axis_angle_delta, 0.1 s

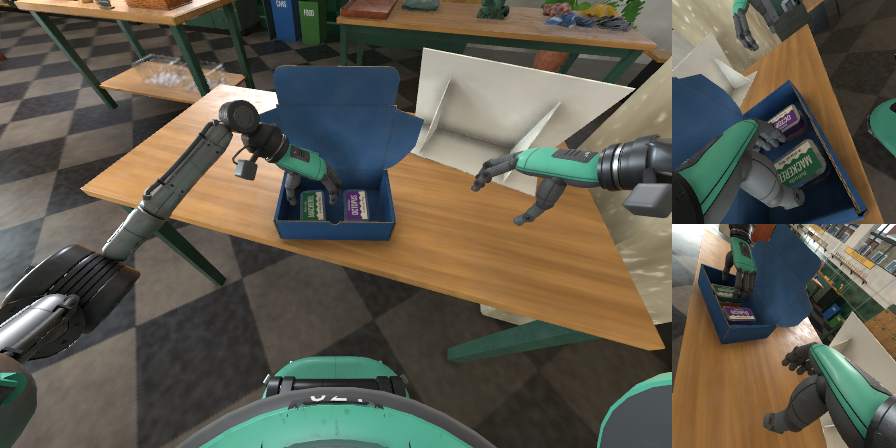R 419 -303 951, 11 8 -99, 81 57 13, 76, tips 15 1 124, 21 92 125, 4 93 126, -13 92 121, -27 94 107. L 494 54 872, 0 -1 -100, -8 100 -1, 76, tips 15 -1 125, 21 -92 125, 3 -92 126, -13 -93 122, -28 -94 107. Base. Head 0 46. Camera 143 0 1264, 58 0 -81, 0 -100 0

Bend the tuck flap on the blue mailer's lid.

right position: 0.0 0.0 0.0; gripper: 7.6; thumb: 0.0 -0.1 0.0; index: 0.0 0.0 0.0; middle: 0.0 0.0 0.0; ring: 0.0 0.0 0.0; little: 0.0 0.0 0.0
left position: 0.3 -0.1 4.5; rotation: 0.61 0.75 -0.26 0.1; gripper: 7.6; thumb: 0.0 0.1 0.0; index: 0.0 0.0 0.0; middle: 0.0 0.0 0.0; ring: 0.0 0.0 0.0
base: 0.0 0.0 0.0
